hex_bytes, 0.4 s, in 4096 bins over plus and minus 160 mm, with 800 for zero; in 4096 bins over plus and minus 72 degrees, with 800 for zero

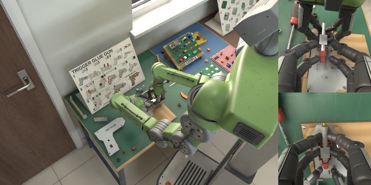R 93 1223 829, -4 100 -4, 61 -1 -79, 5, tips 18 -10 146, 18 11 146, -18 16 146, -18 -14 146. L 45 1200 789, 63 66 42, 62 -9 -78, 22, tips 18 19 147, 18 -19 147, -18 -18 146, -18 18 146. Base. Camera 2009, 0 81 58, 100 0 0

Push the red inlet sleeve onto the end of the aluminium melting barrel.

800800800800800800FFF7F27FF80080D81581280080080080080080081280A84482476F826D668008008008008177FB8008008008008008008007FC7FF
